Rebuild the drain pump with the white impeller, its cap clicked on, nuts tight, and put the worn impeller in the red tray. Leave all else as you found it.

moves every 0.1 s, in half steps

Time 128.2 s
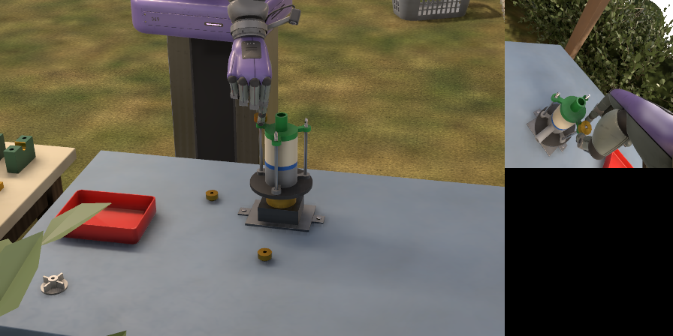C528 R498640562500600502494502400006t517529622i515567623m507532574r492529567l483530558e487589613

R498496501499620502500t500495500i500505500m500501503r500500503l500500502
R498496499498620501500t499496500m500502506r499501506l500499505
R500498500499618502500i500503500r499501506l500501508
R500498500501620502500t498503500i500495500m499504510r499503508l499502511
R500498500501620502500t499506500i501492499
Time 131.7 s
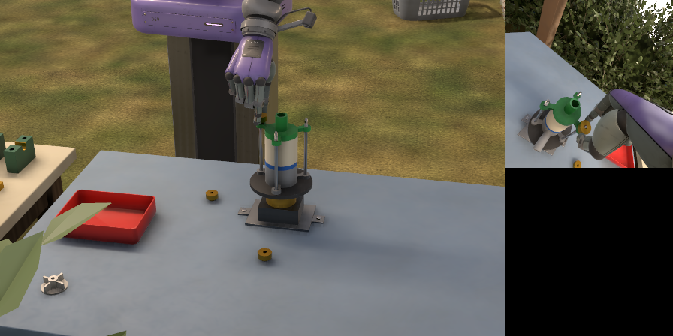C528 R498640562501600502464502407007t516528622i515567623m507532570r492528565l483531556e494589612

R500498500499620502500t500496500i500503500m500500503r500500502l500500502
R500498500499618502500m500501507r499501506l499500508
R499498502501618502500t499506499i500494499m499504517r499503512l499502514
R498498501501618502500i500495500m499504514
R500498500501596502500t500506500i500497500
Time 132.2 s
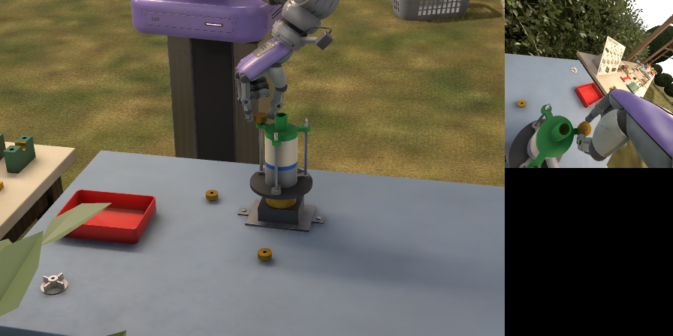C528 R498640562501600499401501484007t515528622i515566623m506535584r491531576l482532568e512589593

R498498499501556502500t500499500i500499500
R498498501502522501500t501500500
R497498503502504499500t502508498i501493499m500500499r500499498
R499498502502494499500t502517495i502485497m500498496r500499496l501499497
R499498502502486501500t503523492i503480495l501499496
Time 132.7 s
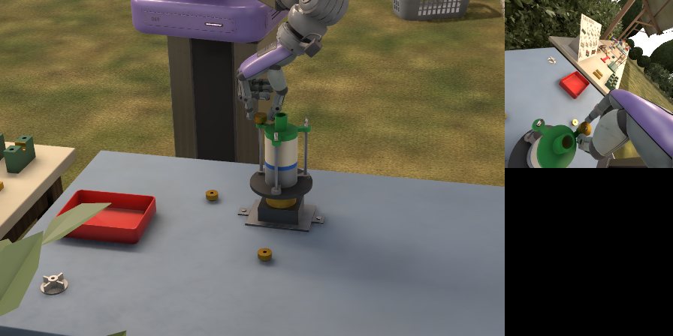C528 R498640562501600500400501508006t515529622i516564622m506536585r491531577l482532569e514589586

R499498502500460500500m500498496r500499496l502499496
R499498502500424500500t502518494i502486496m500498496r500499496l502500496
R499498502498394499500t501515495i501489497m501499496r500499496l501500496
R499498502498384499500t501517495i502487497m501499496r500499496l501499496
R497498503498380499500t500519494i502485496m500499496r500499496l500499496
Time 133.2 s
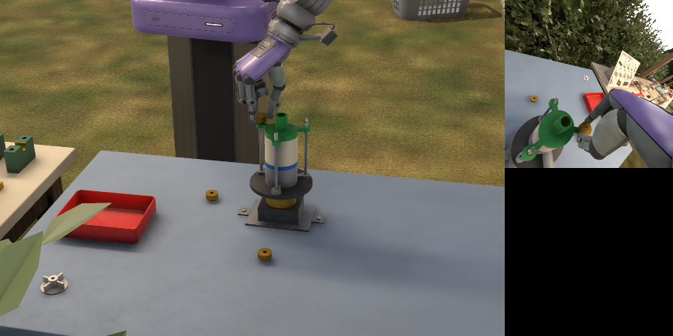C528 R498640562500600501418501443004t516529622i516563622m507533579r492530572l484531562e507589603

R497498503501382498500t501521493i503483495m500499496r500499496l500500496
R497498503499382498500t500521492i503482495m500499496r500499496
R498498501499382498500t499518493m500499496r500499496
R498498501499382498500t499520492i503479494m500500496r500500496l500500499
R498498501499382498500i504477493
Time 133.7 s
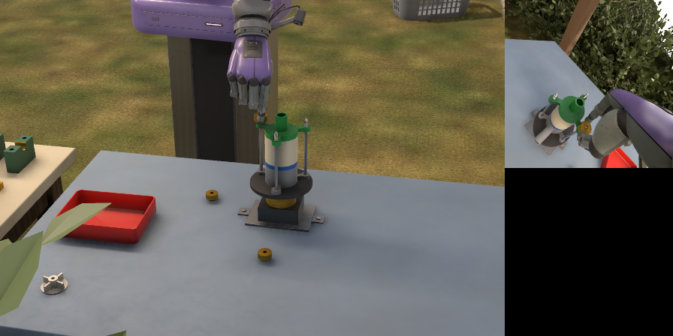C528 R498640562499600502508502400002t516532622i515564623m507532573r492528567l483531558e485589612

R498496501497410497500t500510497i502488498m500500499r500500499
R496496499497460497500t501500500i500499500m500500502r500500501l500500501
R498498501501520498500t501499500i499501500
R498500501502574499500r500500501
R499498502500606500500t500500499i500501500
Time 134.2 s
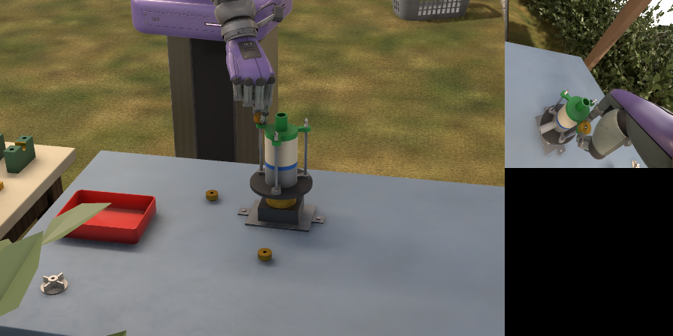C528 R498640562500600502524502403005t516529622i516566623m507532574r492528567l483531558e481589612

R499498502498616499500t500499500i499501500
R499498502498618501500t500496500i499504500m500500501r500500501l500500501
R498498499499620502500t499495500i499505500m500502505r500501505l500501504
R498498499499620502500t499496500i500504500m500502506r500501506l500501506
R500498500501620502500i500501500r499502508l500501507
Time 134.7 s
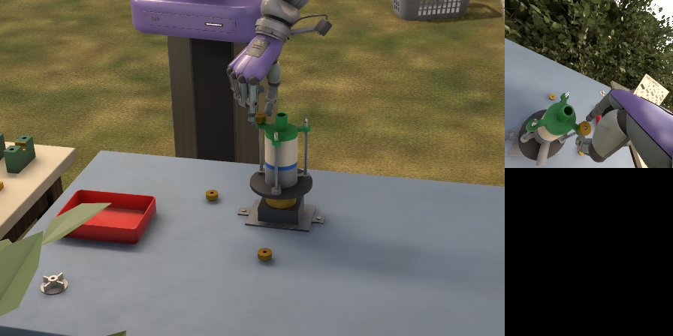C528 R498640562501600500429501430013t516525622i515571623m507534578r492529571l483531561e503589607

R500498500501618502500t499505500i500493499m499503509r499502507l499501510
R500498500502618501500i500495500
R499498502502598501500t500505500i500496500r500501502
R498498501502558501500t501500500i500498500
R498498501t500501500i500501500
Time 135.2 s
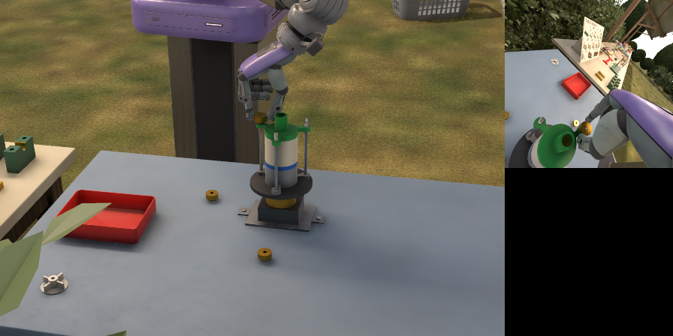C528 R498640562501600499400501508008t515528622i515566623m506537587r491531579l482532570e514589587

R498498501502502501500t501509498i501493499m500499499r500500498l501500499
R499498502502494501500t501517494i502485496m501498496r500499496l501499496
R499498502502486501500t502518493i503483496l502499496
R498498501500462500500m500498496r500499496l502499496
R498498501500424500500t502518493i503482495m500498496r500499496l502500496
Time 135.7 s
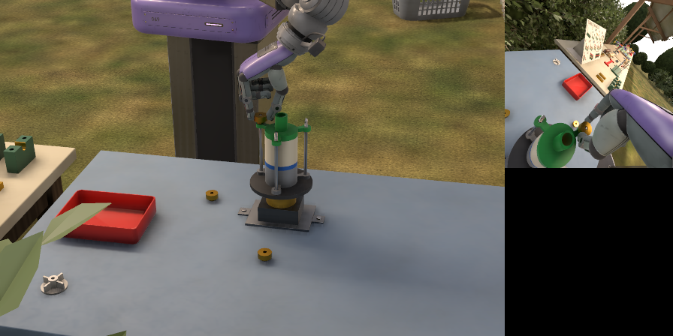C528 R498640562500600500400500497004t515530621i516564622m507535583r491530575l483531566e514589589

R497498503500394500500m500498496r500499496l501499496
R498498501500382500500t502521492i502480494m500499496r500499496l501499496
R499498502499380498500i503481494m500499496r500499496l500499496
R499498502499380498500m500499496r500499496
R497498503499382498500m500499496r500499496l500500498
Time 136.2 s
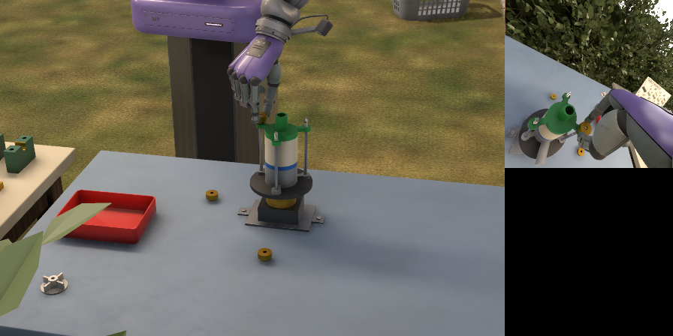C528 R498640562500600502448502415002t516531621i516563622m507532577r492529570l483530560e499589610

R497498503499382498500m500499496r500499496l500501498
R497496503499382498500
R498496501499382498500t501519493i502479494m500500497r500500496l500501499
R498496499497408497500
R496496499497450497500
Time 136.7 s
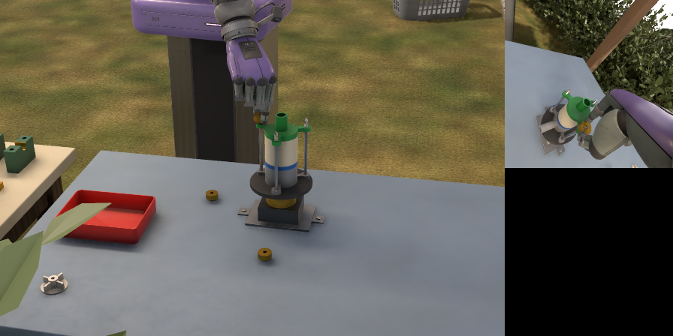C528 R498640562498600501542501409002t516531622i515564622m507532572r492528566l483531557e478589610

Rm500501498r500501497
hold
hold
R498498501502506499500t500510497i502489498r500500499
R498498501502518499500t500499500i500499500m500499501r500500501l500500501
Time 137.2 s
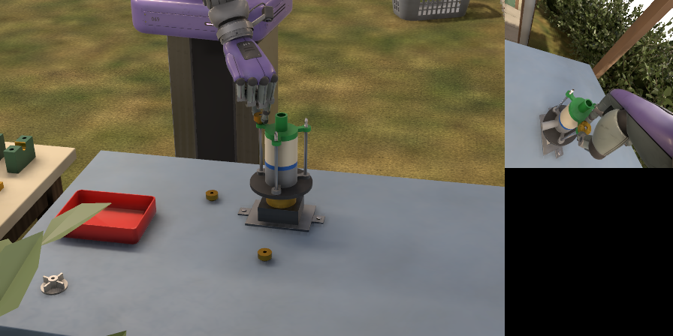C528 R498639562499600500547500412003t517531622i515564622m507533570r492529564l483531557e476589609

R498498501502556499500i500501500l500500501
R497498503500594500500l501500500
R499498502500614500500t500499500i499501500l501500500
R500498500499618502500
R500498500499620502500t500495500i499504500m500500501l500500501
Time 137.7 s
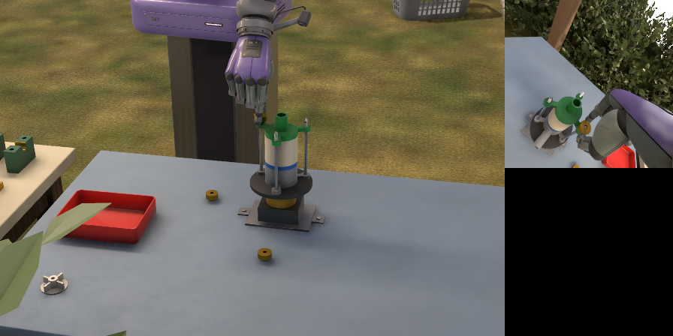C528 R498640562501600502474502404006t516528622i515566623m507532571r492529566l483531557e492589612

R500498500499620502500t500495500i500505500m500501503r499501504l500500502
R498498499499620502500t499496500i500504500m500502510r499501506l499500509
R498498499499620502500t499503500i501496500m499504515r499502512l499501513
R499498502501620502500t499506500i501493499r500502509
R499498502502614501500i500495500
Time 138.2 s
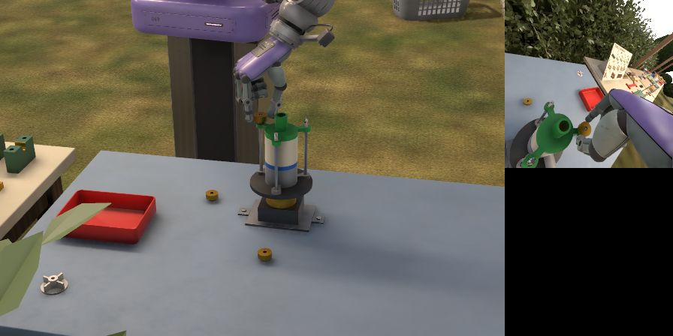C528 R498640562501600499403501474009t515527622i516566623m506535585r491531577l482531568e511589596

R500498500502578501500t500505500i500497500
R498498499502536501500t501503499i500501500
R498498501t502511496i501492498m501499497r500499497l501500499
R499498504502500501500t503515495i502487497m501498496r500499496l502499496
R499498502502490501500t502509497i501493498m501498496r500499496
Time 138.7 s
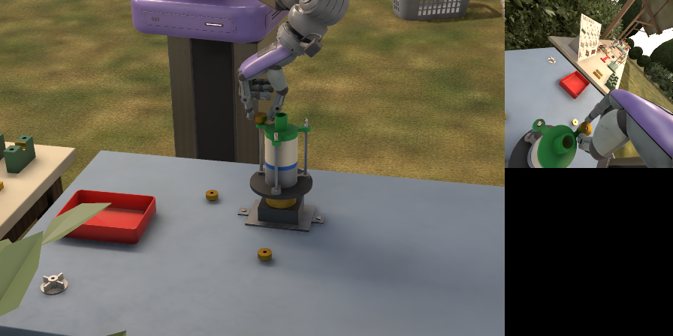C528 R498640562501600500400501509006t515529622i516564622m507535585r491531577l482532568e514589586

R498496501500476500500t501509498i500493499m500498496r500499496l502499496
R498496501500442500500m500498496r500499496l501500496
R498498501500406500500m500498496r500499496l501499496
R497498503500386500500t500512496i501491498m500499496r500499496l501499496
R497498503498382499500t500514495i502489497m500499496r500499496l501500496
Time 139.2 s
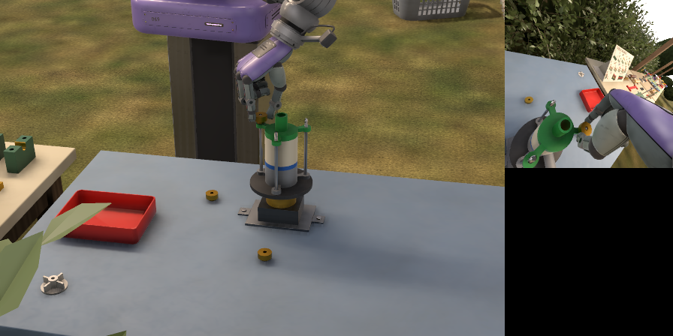C528 R498640562500600502412501452003t517529622i516563622m507532579r492529571l484530562e509589600

R497498503499382498500t499516495i502487497m500499496r500499496
R497498503499380498500t499517494i502485496m500499496r500499496
R497496503499380498500t499519493i502483495m500500496r500500496l500501498
R498496501497382497500t499519493i503481495r500500496
R498496501497380497500i503480494m500500497
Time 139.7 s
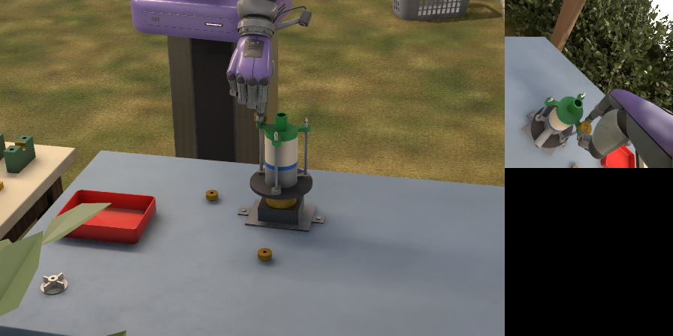C528 R498640562499600502497502400002t517531622i515564622m507532573r492528566l484531557e487589613

R496496501497390497500t499514495i502485496
R496496501499434498500t500505499i501495499m500500501r500500501
R496496501499488498500t500499500i500501500
R498498501500548500500
R499498502500592500500t499499500i500501500
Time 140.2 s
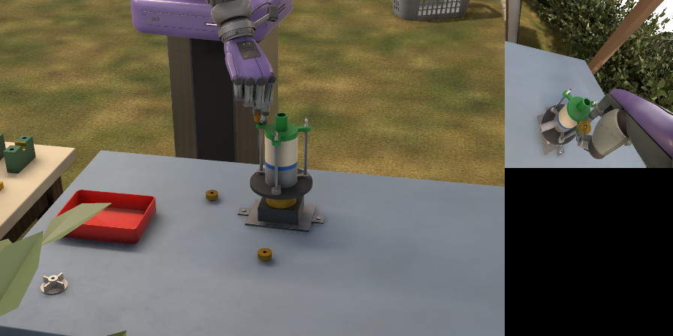C528 R498640562499600501533501406004t517530622i515566623m507532573r492528567l484531557e479589611

R499498502500614500500t500499500
R500498500498618499500t501497500i500502500
R500498500498618501500
R500496500499620502500t500497500m500500502r500500501l500500502
R498496499499620502500t499497500m500502505r500500503l499501505
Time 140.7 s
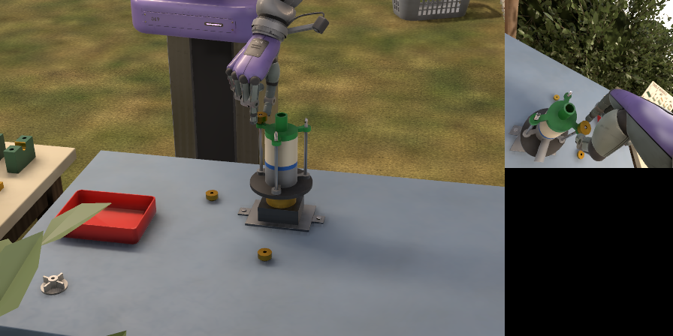C528 R498639562501600501437501423009t517527622i515569623m507532574r492528567l484531557e501589608

R498498499501618502500t498502500i500501500m499505513r499503511l499501514
R500498500501620502500t498505500i500498500l499501512
R500498500502614501500
R499498502502576501500t499500500
R498498501502536501500t500499500i500497500
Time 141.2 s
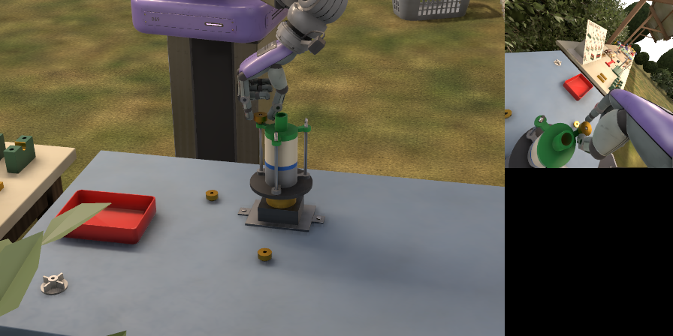C528 R498639562501600499400501505009t515528622i516567623m506537587r491531579l482532570e514589587

R498498501502510501500
R498498501502498501500i500497500
R499498502502490501500t501505499
R499498502500478500500t501514496i501490498m500499497r500499497l501500498
R499500502500442500500t502521493i503482495m500498496r500499496l501499496
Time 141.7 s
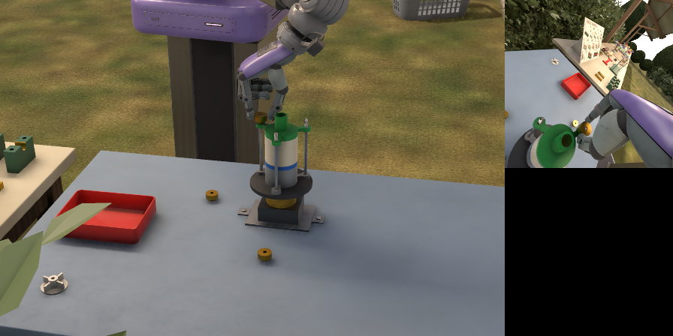C528 R498639562500600500400500502007t515529622i515565623m506536586r491531578l482532570e514589588

R498498501500406500500t502522492i504478494m500498496
R497498503500388500500t502519493i503481495m501498496r500499496l501499496
R498498501499382498500t502521492i503480494m501498496r500499496l502500496
R499498502499382498500m500499496r500499496
R498498501499380498500m500499496r500499496l501500496
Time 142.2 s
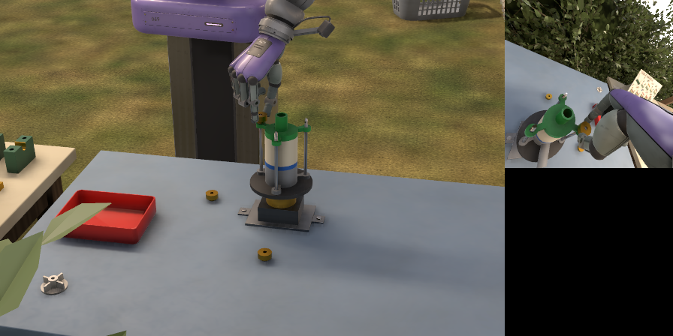C528 R498639562500600502439502421003t515530622i517563622m507533580r491530573l484531563e501589608

R499498504498380499500m500499496r500499496l500499496
R497498503499382498500m500499496r500499496
R497498503499382498500m500499496r500499496l500500497
R498496501497390497500t503519493m500499496r500500496
R498496501497428497500m500500496r500500496
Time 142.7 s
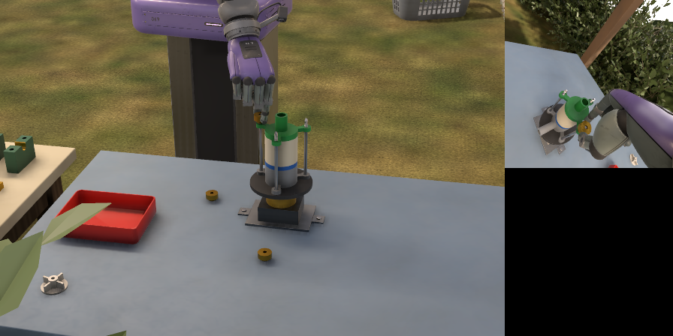C528 R498639562498600501536502407002t515531621i517564623m507532574r492528567l483531558e479589610

R498496501499470498500
Rm500501498r500500496
hold
R498498501501500498500
hold
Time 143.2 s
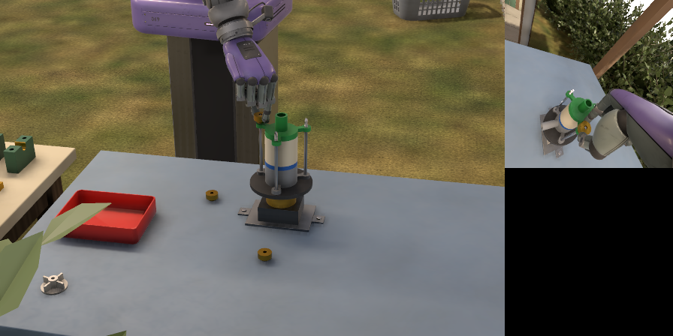C528 R498639562500600500548501412003t515531622i517564623m507533570r492528565l483531556e476589609

hold
R498498501500506500500t501510497i500489497r500500499
R498498501500518500500t500499500i500499500r500500501l501500500
R498498501502554501500i500501500r499500500l501500500
R499498502502592501500r500500499l499500500
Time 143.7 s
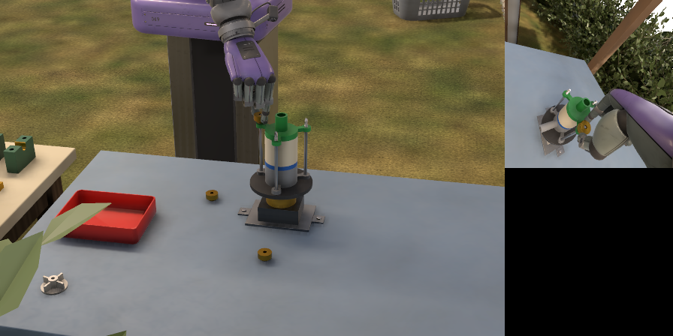C528 R498639562500600501532501405005t515530622i517566623m507533570r492528566l484531556e479589611

R499498502499612502500t500499500i501500500r500500499l499500500
R499498502498620501500i500501500
R500498500498620501500t500497500i500503500l501500500
R500496500499620502500t501497500i500503500
R498496499501618502500t501496500i500502500m500500504r500500503l500500502
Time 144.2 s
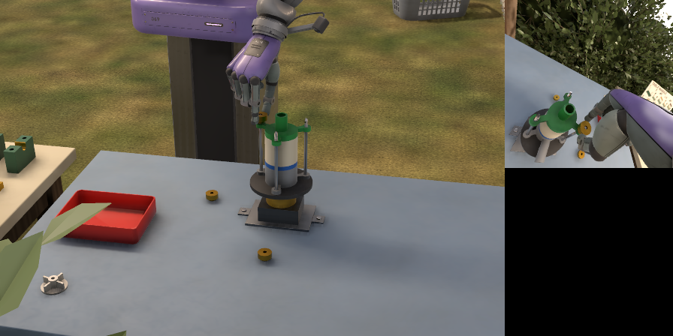C528 R498639562502600501436502423009t515527622i517569623m507533570r492528565l483531556e501589608

R498498501501618502500t500502500i498496499m499504516r499503513l499502515
R499498502501618502500t500505500i498494499
R500498500501612502500i499497499m500503511
R500498500501576502500t500505500r500501502l500501504
R498498501502536501500t501504499i500499500l500500501
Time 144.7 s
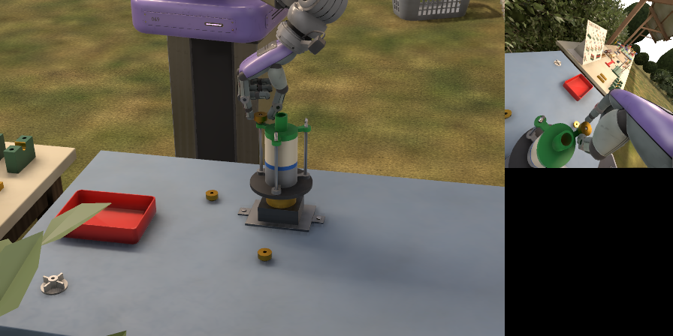C528 R498639562501600499400501505008t514529622i516566622m506536586r491531579l482532570e514589587

Rt502512496i501490498m500499497r500499496l501499498
R498498501502498501500t502515495i501487497m500498496l501499496
R498498501502490501500t502517494i502486497m500498496r500499496l502499496
R499498502500478500500t502514495i502489498m500498496r500499496l502499496
R498498501500442500500t501509497i501495499m500498496r500499496l501500496
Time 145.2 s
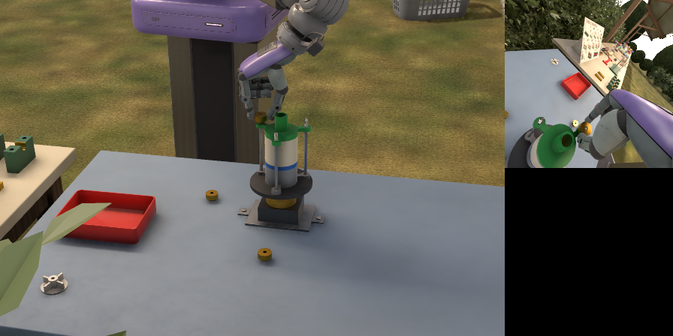C528 R498639562501600500400500502005t515530622i516564623m506534582r491530575l483531565e514589588

R498498501500406500500t501510496i501492498m500499496r500499496l501499496
R497498503500386500500t500512496i501490498m500499496r500499496l501499496
R497498503499382498500t499515495i501488497m500499496r500499496l501500496
R497498503499382498500t499516494i502486496m500499496r500499496
R497498503498380499500t499518493i503484495m500499496r500499496
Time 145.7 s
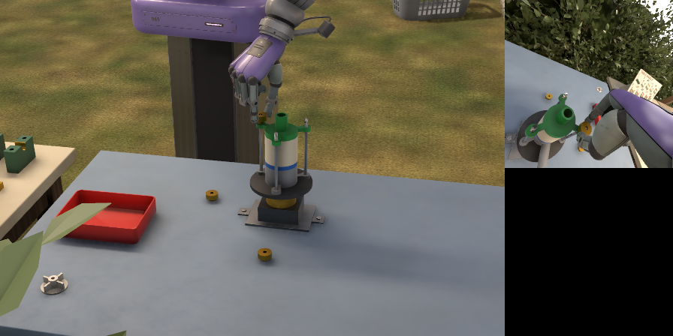C528 R498639562501600502439502421003t517530621i516563622m507532576r491529569l484531559e501589608

R497496503498380499500t499519493i503483495m500499496r500500496l500500498
R497496503499380498500m500500496r500500496
R498496501499382498500
R496496501497390497500t499513496i502486497
R496496501497432497500t500504499i501495499m500500501r500500501
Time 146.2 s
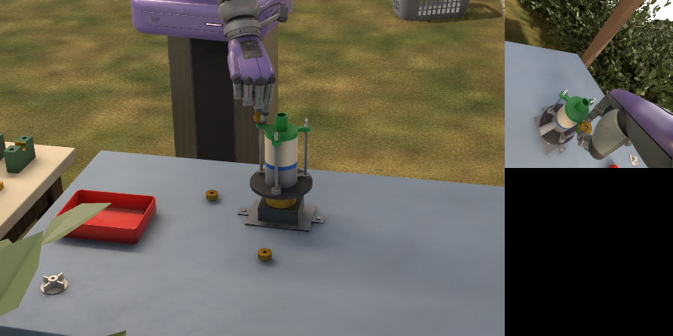C528 R498639562499600501536502407002t517532621i516565622m507532571r492528566l484531556e479589610

R496496499499488498500t500499500i500500499
R498498501501548498500i500501500
R499498502500592500500t500499500
R499498502500614500500i500501500
R500498500498620501500t500499500
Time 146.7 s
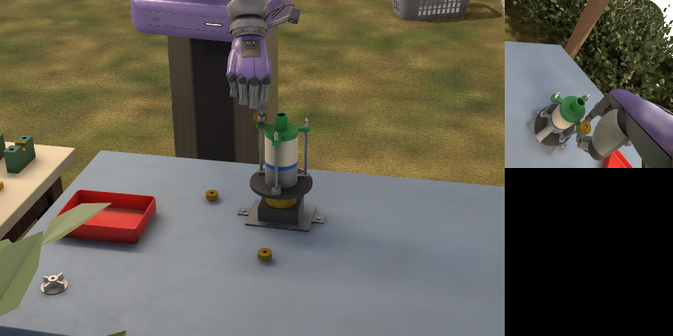C528 R498639562500600502494502400006t517529622i516567623m507532572r492528567l484531556e487589613

R498498499498618501500
R500496500499618502500
R500496500499620502500i500499500
R500498500501620502500t498499500i498505501m500504514r500503511l498502514
R498498501501620502500i498501500
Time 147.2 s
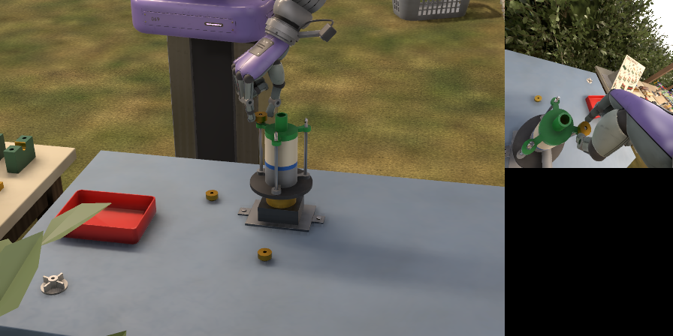C528 R498639562501600500416501446007t517528622i516567622m507532573r492528567l484531557e509589600

R498498501502612501500i499499500
R500498500502578501500i500495499
R500498500502538501500i500498500
Ri500499500
R497498503502498501500t500503499i500501500
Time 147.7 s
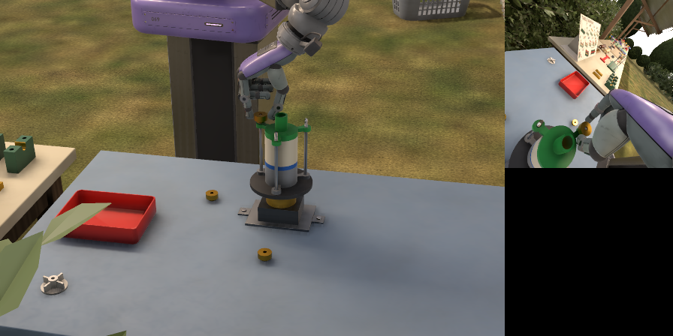C528 R498639562501600499400501510010t515527622i515566623m507536586r492531578l482532570e514589586

R498498501502490501500t501512497i501492498m500499498r500499497l501499498
R499498502500476500500t500501500i500502500m499500501r499500500l500500501
R499498502500442500500t500499501
R498498501500406500500t500506499i501496500m500500499r500500499l501500500
R497498503500388500500t501515495i502487497m500498496r501499496l502499496
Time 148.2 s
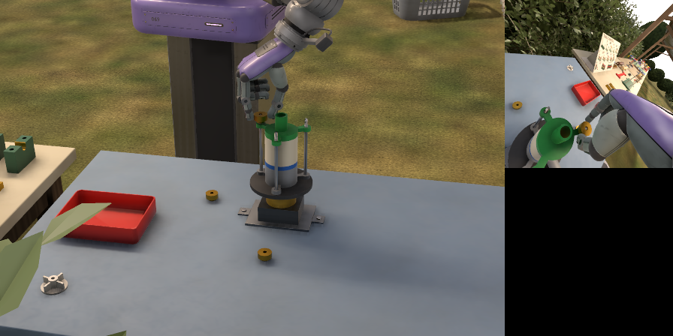C528 R498639562500600501404501471008t515528622i516566623m506536587r491531578l482532570e511589595

R499498504499382498500t502520492i503482495
R498498501499382498500m500498496r500499496l502499496
R498496501498380499500t500519493i502482495m501498496r500499496l501499496
R498496501498382499500m501499496r500499496
R498496501499380498500m500499496r500499496l501499496
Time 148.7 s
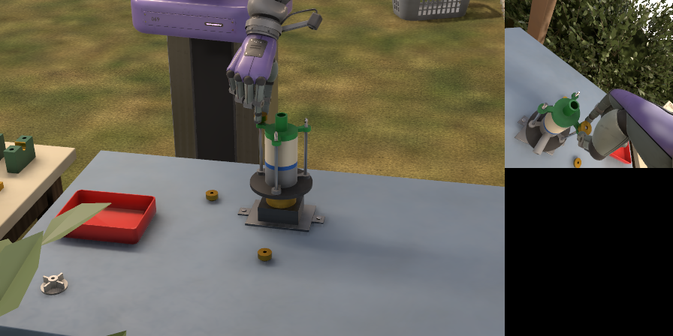C528 R498639562499600502477502403002t517531621i515564622m507533580r492530572l483530563e492589612

R498496501499382498500i503482495m500499496r500499496l501500497
R496496501497390497500i503481495m500499496r500499496l501500497
R496496501497428495500m500499496r500499496
R498496499499470496500m500499496r500499496l500500498
hold
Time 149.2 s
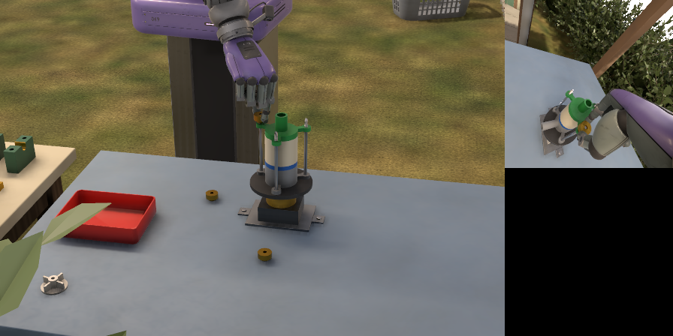C528 R498639562499600501548501412002t517531621i515564622m507532574r492528568l484530559e476589609

R498496501500498500500m500500497r500500497l500501499
hold
hold
R498496501500506500500t499509497i501490498
R498498501500518500500t500499500i500499500m500500501r500500501l500499500
